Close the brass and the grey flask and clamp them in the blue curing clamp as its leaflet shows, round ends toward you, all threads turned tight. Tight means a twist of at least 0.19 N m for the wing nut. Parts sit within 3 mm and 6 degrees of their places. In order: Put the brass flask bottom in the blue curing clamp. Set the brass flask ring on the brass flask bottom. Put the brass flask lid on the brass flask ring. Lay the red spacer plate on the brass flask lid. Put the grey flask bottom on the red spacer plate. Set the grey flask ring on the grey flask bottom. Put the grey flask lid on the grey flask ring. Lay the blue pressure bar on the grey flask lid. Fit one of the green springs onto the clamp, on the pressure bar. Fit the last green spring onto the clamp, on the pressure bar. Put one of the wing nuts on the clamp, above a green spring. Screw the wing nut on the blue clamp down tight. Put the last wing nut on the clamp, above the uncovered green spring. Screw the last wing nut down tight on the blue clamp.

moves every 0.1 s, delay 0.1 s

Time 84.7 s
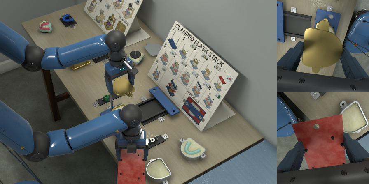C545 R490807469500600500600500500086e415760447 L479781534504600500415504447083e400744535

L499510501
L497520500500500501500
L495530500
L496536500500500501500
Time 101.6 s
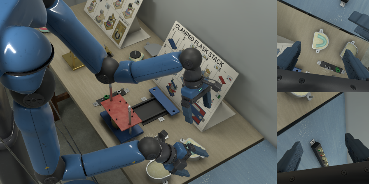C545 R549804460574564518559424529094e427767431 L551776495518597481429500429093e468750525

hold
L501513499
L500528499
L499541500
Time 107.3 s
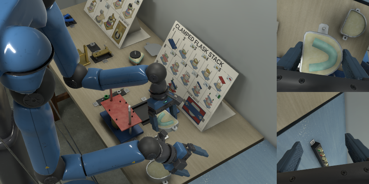C545 R549805460574564518559424529094e427767430 L522802505516597480422500438083e437765534

B495512500
B490523499
L497498503499500500500 B486531499
B484535499
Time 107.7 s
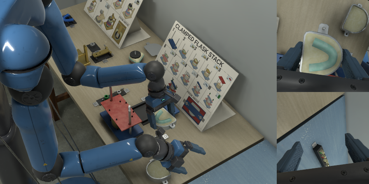C545 R544805467574564518559424528094e422767438 L518803512516597480422500438083e432765542

B485534500
B488527500
B493516500
hold
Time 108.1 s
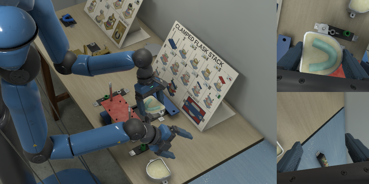C545 R536804481575564517558424529094e415767450 L509802526516596479422499438083e425765553

hold
hold
hold
hold
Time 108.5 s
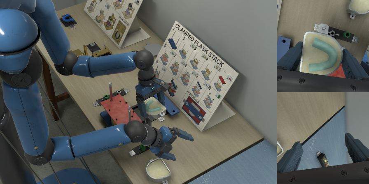C545 R538805478574564518559424528094e416767449 L511803523516597480422500438083e425765553

hold
hold
hold
hold
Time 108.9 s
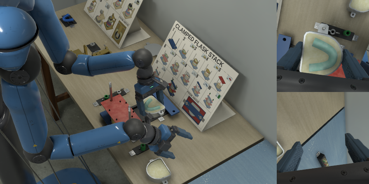C545 R537804480575564518559424529094e415767450 L510802524516597479422500438083e425765553

hold
R494502497500499506500 L495487502
R486505496500499514500 L489475505
R480507494500498520500 L483466507499501498500
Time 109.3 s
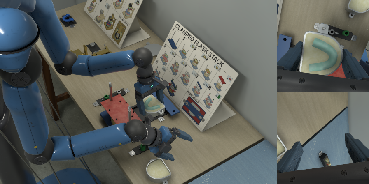C545 R534806478567572518566431529094e417767450 L508797525516597480422500438083e424765553

R477509492500496524500 L475462508499501497500
R474511492500494528500 L463468511499501496500
R472511494501493531500 L452480514499502495500
R474510495501493530500 L446495515500504497500
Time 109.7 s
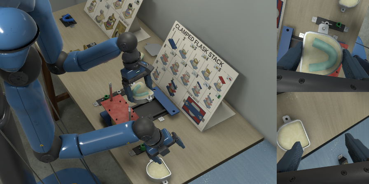C545 R523811475532592523586462535094e426767451 L493784530522595478421504439083e411767556

R478510497501493527500 L447509514501505501500
R481512498502493523500 L466527508502506505500
R485516498502495519500 L487541502502506506500
R490519497501496514500 L499541498501503504500
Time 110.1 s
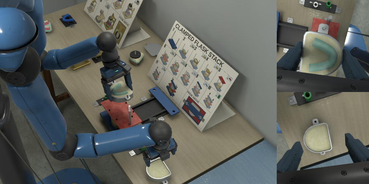C545 R515816474496596527590492543094e438765452 L478795533516596478416501446083e395766559

R494518498501497510500 L502535498501501502500
R497510499501499506500 L501527499
L499519500
L498509501
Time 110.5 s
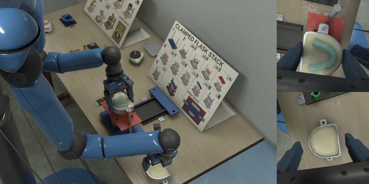C545 R513821473485595528589500545094e442764452 L479808533513597479415500447083e393766560

L499502501
R499500500 L500499500
hold
hold
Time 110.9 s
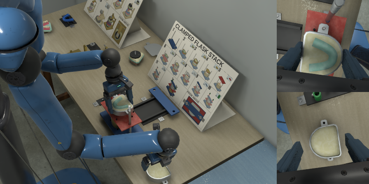C545 R513821473486595528589500545094e441764452 L478809533514597479415500447083e393766560

hold
L499502500
L499506500
L500508500
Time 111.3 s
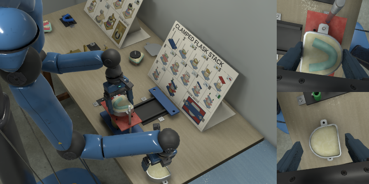C545 R513821473486595528589500545094e441764452 L478811533514597479415500447083e392766560

L500506500
L500505500
L500504500
L500504500
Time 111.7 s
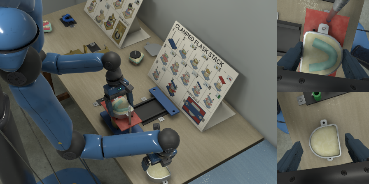C545 R513821473486595528589500545094e441764452 L479814533514597479415500447083e392766560

L499503500
hold
L500500500
hold
hold
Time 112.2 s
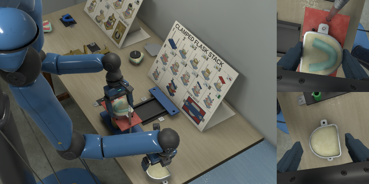C545 R513821473486595528589500545094e441764452 L478815533514597478415500447083e392766560

R500511500
R500521500500499499500
R500523500
R500520500500500500500
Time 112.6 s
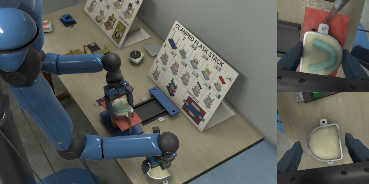C545 R513828473486595528589500546094e442764452 L478815533514597478415500447083e392766560

R500516500
R500511500
R500506500
hold
